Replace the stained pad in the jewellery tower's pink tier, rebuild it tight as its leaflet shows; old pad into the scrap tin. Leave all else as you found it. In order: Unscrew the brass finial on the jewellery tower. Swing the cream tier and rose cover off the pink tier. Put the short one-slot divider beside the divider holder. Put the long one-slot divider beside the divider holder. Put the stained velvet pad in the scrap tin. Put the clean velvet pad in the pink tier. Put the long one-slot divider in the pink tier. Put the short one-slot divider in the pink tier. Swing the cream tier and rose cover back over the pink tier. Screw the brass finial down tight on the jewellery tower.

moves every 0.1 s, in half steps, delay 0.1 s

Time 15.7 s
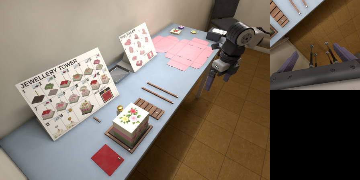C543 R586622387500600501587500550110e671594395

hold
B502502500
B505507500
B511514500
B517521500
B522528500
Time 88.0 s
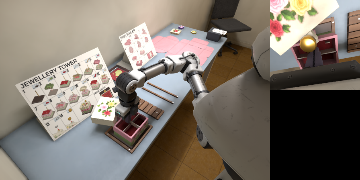C543 R489662369500600500561500579002e562616421

R500510500e504496500
R500508500e502498500
Re502498500
R500502500
hold
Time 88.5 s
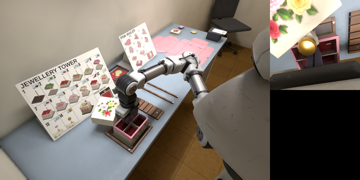C543 R489664369500600500561500579002e562617421

hold
R500500500500500500514
hold
hold
hold
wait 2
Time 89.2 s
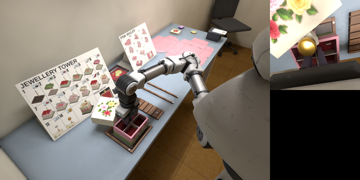C543 R489664369500600500561500579016e562617421

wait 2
R500482500
R500460500
R498436500500504500500
R494420500500510500540e499444490
R480416500500532500540e491422481
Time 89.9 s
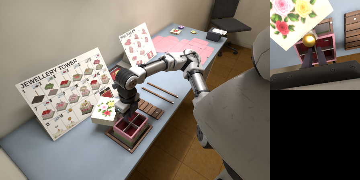C543 R489655369500600500562500578016e562613420

R466422503500558500540e484418477
R449442508500578500540e472432476
R435464513500588498540e462440475
R424484518500590498540e450464478
R422494522500586500540e443494488
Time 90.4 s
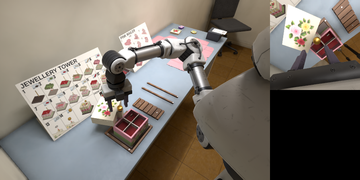C543 R477639370501600500596500530064e557595415

R432504523502572500539e450504492
R446510518502556500500e463498491
R469518510502534500500e480498495
R486522505500516502500e492504499
R496518502
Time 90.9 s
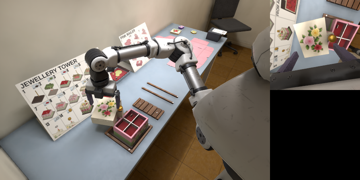C543 R463641375501600500598499480110e545593412

hold
hold
hold
R497506490
R493516481
R495528482
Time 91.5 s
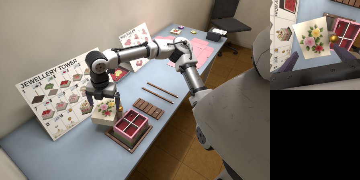C543 R463643374500600500598500479110e545594412

R497536488
R500542494
R500542498
R500536500
R500528500
